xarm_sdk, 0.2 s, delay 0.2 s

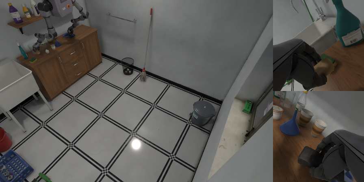R 297 -335 120, 11 19 -98, 93 34 17, 35, tips 15 22 124, 23 71 125, 5 71 125, -12 42 56, -28 39 51. L 430 304 128, 12 15 -98, -33 -93 -18, 31, tips 15 -23 124, 22 -68 126, 5 -69 125, -12 -42 57, -28 -39 52. Base. Camera -1769 1752 1492, 26 -64 -72, -93 -37 -1
right.set_servo_cartesian([297.4, -334.5, 120.2, 169.9, -7.9, 111.4])
right.set_gripper_position(308)
right.move_thumb(15.2, 21.6, 123.9)
right.move_index(22.7, 71.3, 125.1)
right.move_middle(5.0, 71.5, 124.5)
right.move_ring(-11.7, 41.7, 56.3)
right.move_little(-27.5, 39.2, 51.3)
left.set_servo_cartesian([429.8, 303.5, 128.1, -169.5, -3.8, -20.3])
left.set_gripper_position(271)
left.move_thumb(15.1, -22.9, 124.2)
left.move_index(22.4, -68.2, 125.9)
left.move_middle(5.0, -68.8, 125.1)
left.move_ring(-11.7, -41.8, 56.6)
left.move_little(-27.6, -39.3, 51.8)
base.move(0.0, 0.0, 0.0)

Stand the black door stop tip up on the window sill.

right.set_servo_cartesian([310.3, -306.6, 146.5, 164.1, 3.9, 123.2])
right.set_gripper_position(175)
right.move_thumb(17.1, 41.3, 119.0)
right.move_index(21.7, 61.0, 123.0)
right.move_middle(5.0, 62.2, 121.7)
right.move_ring(-11.7, 42.8, 55.2)
right.move_little(-27.6, 40.3, 51.0)
left.set_servo_cartesian([418.8, 298.6, 151.1, -163.1, -17.6, -18.2])
left.set_gripper_position(141)
left.move_thumb(17.0, -44.8, 118.7)
left.move_index(21.4, -55.5, 122.7)
left.move_middle(5.0, -59.0, 121.9)
left.move_ring(-11.6, -42.7, 55.6)
left.move_little(-27.5, -40.2, 50.9)
base.move(-0.1, 0.1, 0.0)
